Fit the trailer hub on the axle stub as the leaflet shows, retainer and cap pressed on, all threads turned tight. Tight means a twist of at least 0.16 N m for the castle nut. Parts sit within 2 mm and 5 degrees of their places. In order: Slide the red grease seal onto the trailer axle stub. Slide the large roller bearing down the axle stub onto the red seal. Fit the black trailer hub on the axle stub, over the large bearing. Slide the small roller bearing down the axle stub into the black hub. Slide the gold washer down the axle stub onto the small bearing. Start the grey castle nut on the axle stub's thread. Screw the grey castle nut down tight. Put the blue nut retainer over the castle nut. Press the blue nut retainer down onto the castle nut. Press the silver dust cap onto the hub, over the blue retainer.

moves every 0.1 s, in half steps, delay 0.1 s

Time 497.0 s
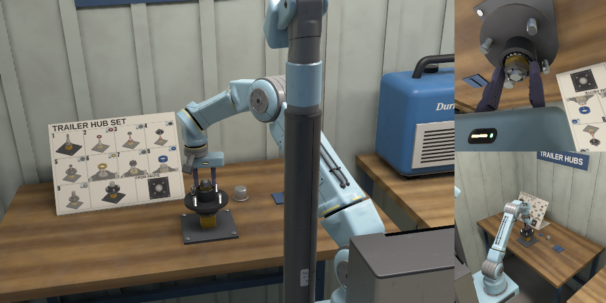C524 R470660566500600500401500489039e521580511

R509500485500400500500
R510500488500398500500e532496514
R512500488498398500500
R514500490498398500500
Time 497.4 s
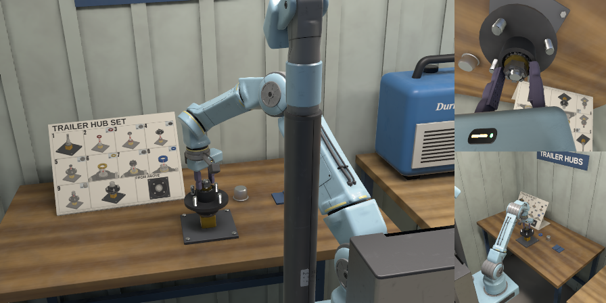C524 R472660563500600501437501423039e527578513

R514500492500400500500
R517498497500400500500
R518500501498400500500
R515500505498400500500
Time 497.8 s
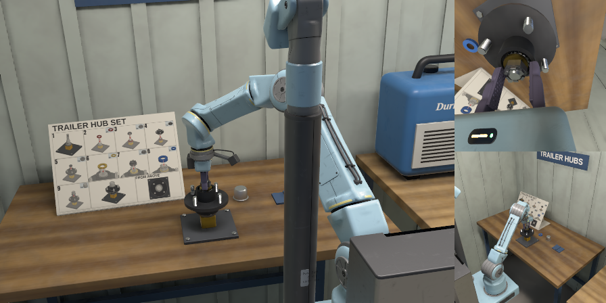C524 R476660562501600500507500400039e534578515

R515500507500400502500
R515500509500398502500
R512502510500400500500
R508502512500412500500
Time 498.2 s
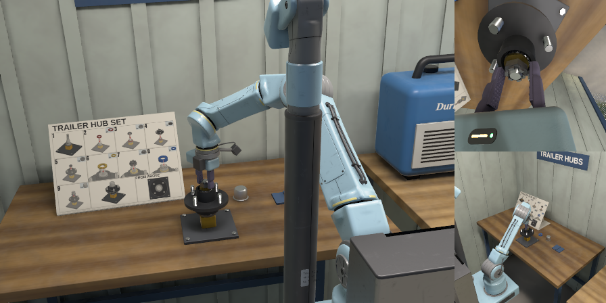C524 R479660563500600500574500433039e540579519

R506500511498428500500
R500500508498450500500
R495500505500472500500e504510513
R495498503500488500500
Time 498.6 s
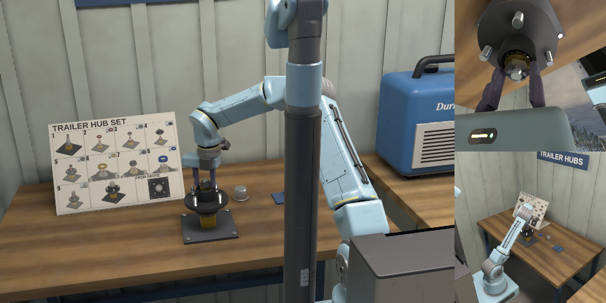C524 R479660565500600500597500474039e542582522

hold
R500502500500500500500
hold
R500500500500500500461
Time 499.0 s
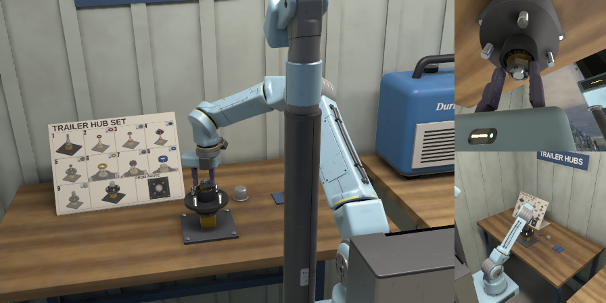C524 R479660566500600500597500477039e543583523

hold
hold
hold
hold
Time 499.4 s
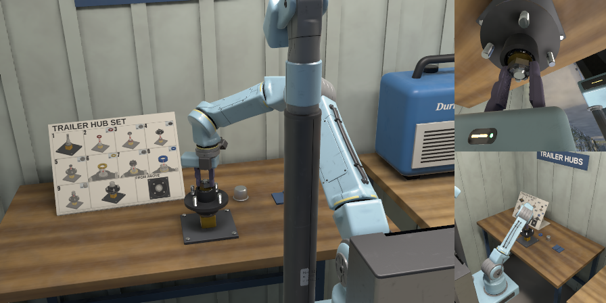C524 R479660566500600500597500477028e543583523

hold
R502500498500506500500
R501500496500532500500
R497500493500560500500
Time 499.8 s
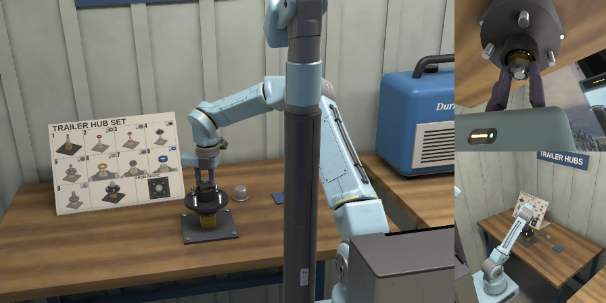C524 R479660566500600500596500473027e543583523

R496500491500584500500
R494500491500596500500
R492500490500604500500
R491500492500604498500
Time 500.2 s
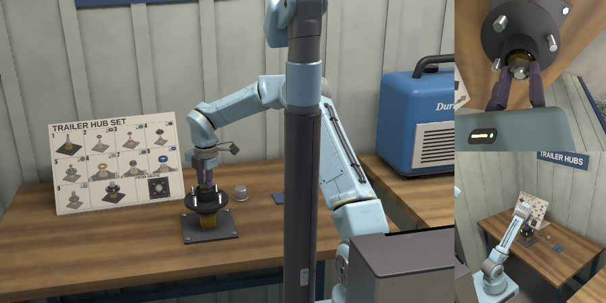C524 R477660564500600500561500420027e539580520

R491500494500604498500
R491500496502604498500
R490500498500604498500
R490500500500606498500e476500487
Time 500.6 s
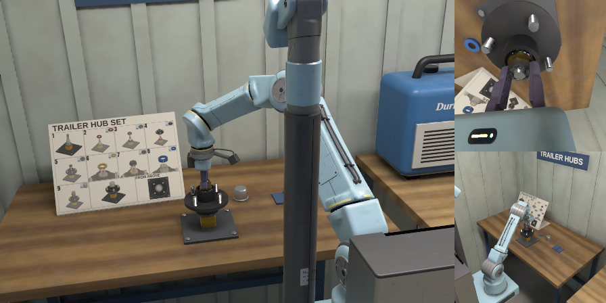C524 R474660563500600500487500401027e533578516

R491500502500606498500
R491500504500604498500
R493500505500604498500
R495500507500606498500
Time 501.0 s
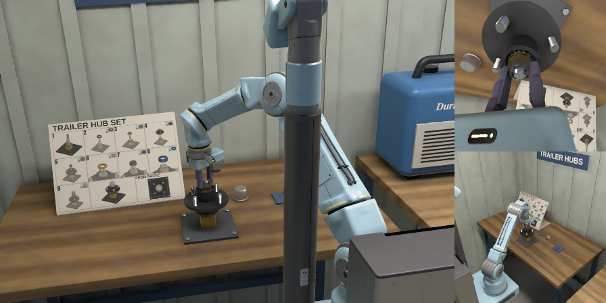C524 R472660565500600500421500438027e528579514

R497500507500604498500
R499500508500606498500
R500500508500606498500
R502500509500606498500
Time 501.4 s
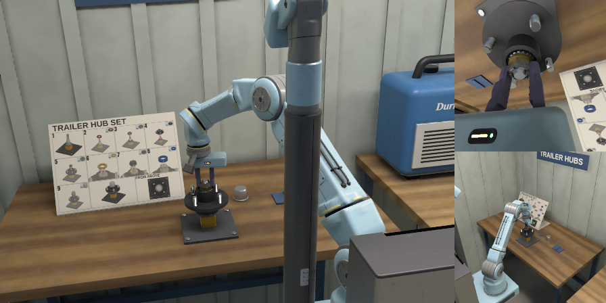C524 R472660568500600500401500512027e523579511

R505500507500604498500
R505500507500604498500
R507500505500606498500
R507500503500606498500
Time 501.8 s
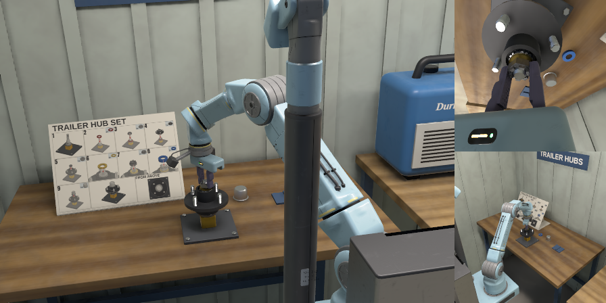C524 R473660570500600500438500579027e518580508

R510500502500604500500e484500487
R510500500500604498500e485498485
R511500498500604498500e481498482
R509500496502602500500e479498480
